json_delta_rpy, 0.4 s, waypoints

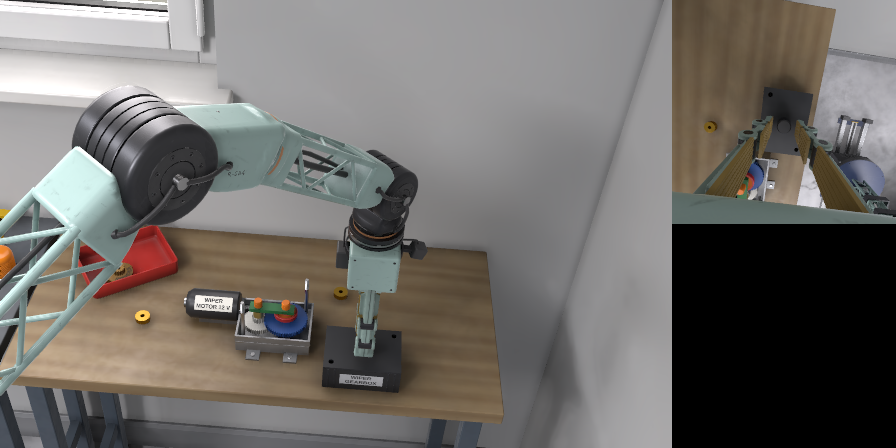R 741 -647 97, 0 0 -100, -100 0 0, 46. Camera -290 -601 1237, 76 1 -65, 6 -100 5

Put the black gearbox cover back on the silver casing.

{"arm": {"position": {"x": -0.1, "y": 0.0, "z": -14.0}, "rotation": {"roll": -0.2, "pitch": -0.2, "yaw": 0.0}}}
